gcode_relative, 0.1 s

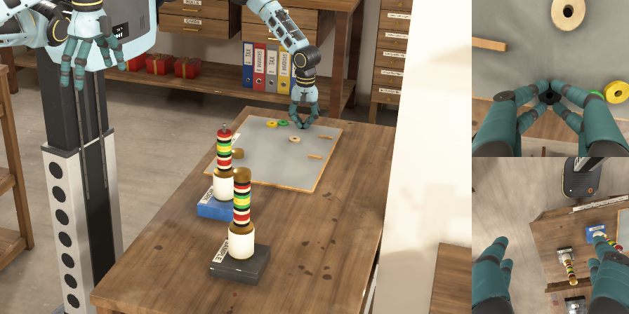R 343 -378 452, 0 0 -100, 0 100 0, 112, tips 19 -66 131, 19 66 131, -19 66 131, -19 -66 131. L 431 460 26, 0 0 -100, -93 -38 0, 2, tips 19 8 129, 19 -10 129, -19 -12 129, -19 11 129. Base. Camera 1265 -1345 953, -45 76 -47, 85 52 1

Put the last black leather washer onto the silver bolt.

T2 G91 G1 X0.0 Y0.0 Z0.0 A0.0 B0.0 C0.0 S0.0
T2 M100 (index) 0.0 1.5 -1.5
T2 M100 (middle) 0.0 2.1 -1.5
T2 M100 (ring) 0.0 -1.5 -1.5
